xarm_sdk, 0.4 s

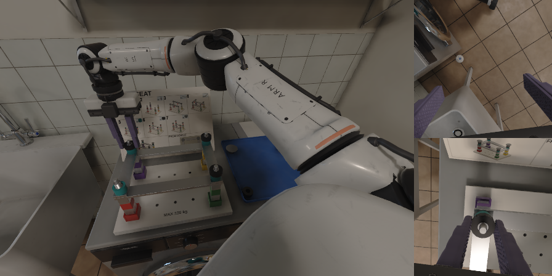R 607 -181 181, 0 0 -100, -62 -78 0, 36. L 400 240 286, 0 0 -100, -48 88 0, 128. Base. Head -46 37. Camera 131 -62 520, 56 -57 -60, -72 -70 0
right.set_servo_cartesian([607.0, -180.8, 181.3, 179.9, 0.2, -38.6])
right.set_gripper_position(238)
left.set_servo_cartesian([400.1, 239.6, 285.6, -179.9, -0.1, -151.2])
left.set_gripper_position(850)
base.move(0.0, 0.0, 0.0)
head.move(-45.8, 37.1)

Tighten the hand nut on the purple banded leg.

right.set_servo_cartesian([607.0, -180.8, 181.5, 179.9, 0.2, -89.1])
right.set_gripper_position(0)
left.set_servo_cartesian([400.4, 239.7, 285.4, -179.9, -0.1, -151.2])
